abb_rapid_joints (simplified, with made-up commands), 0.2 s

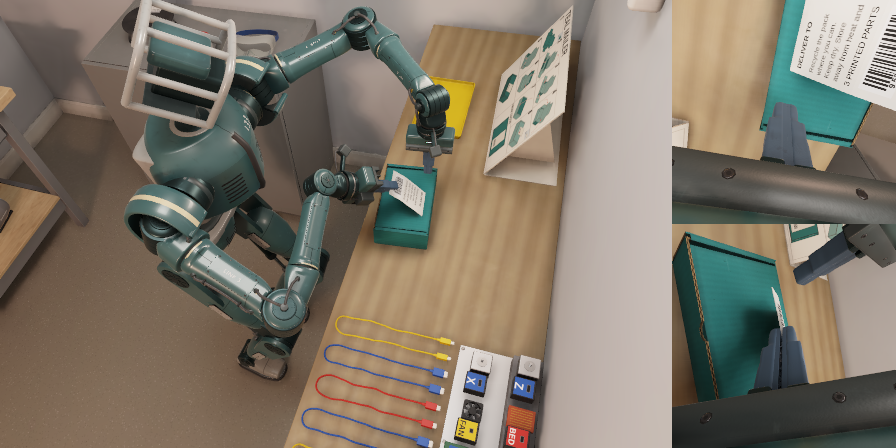R joints 73 17 -81 118 -152 68 -8, 447 115 142, 63 58 -52, 59 7 80, 0. L joints 109 41 -108 88 -73 82 -39, 516 207 129, 1 -8 -100, -99 -12 -1, 0. Torso joints 356. Base. Camera 690 -706 1198, -26 52 -81, 94 33 -9
T_ROB_R: MoveAbsJ [73.4,17.1,-81.0,118.0,-152.1,67.7,-8.1], v10, fine, tool0;
T_ROB_R: g_MoveTo 0.2;
T_ROB_L: MoveAbsJ [108.8,41.1,-107.6,88.1,-73.1,81.9,-39.2], v10, fine, tool0;
T_ROB_L: g_MoveTo 0.0;
Set_torso [355.7];
Set_base [0.0,0.0,0.0];

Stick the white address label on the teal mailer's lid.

T_ROB_R: MoveAbsJ [71.0,17.5,-82.3,117.4,-152.4,66.6,-7.7], v150, fine, tool0;
T_ROB_R: g_MoveTo 0.0;
T_ROB_L: MoveAbsJ [107.6,38.7,-107.5,87.8,-73.6,80.6,-36.8], v100, fine, tool0;
Set_base [-0.1,0.2,0.0];
